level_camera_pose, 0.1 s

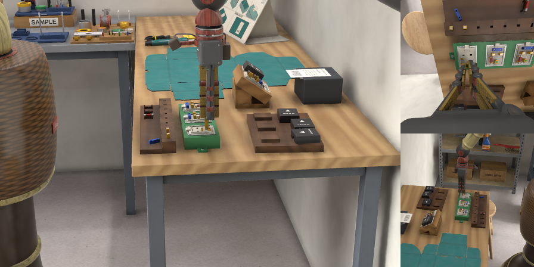R 18 523 1495, 0 100 0, -8 0 100, 6. Base. Camera 603, 0 36 93, 100 1 0
R504631624500600500492500600006 B500500500

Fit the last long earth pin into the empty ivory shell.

R504631624500600500492500600000
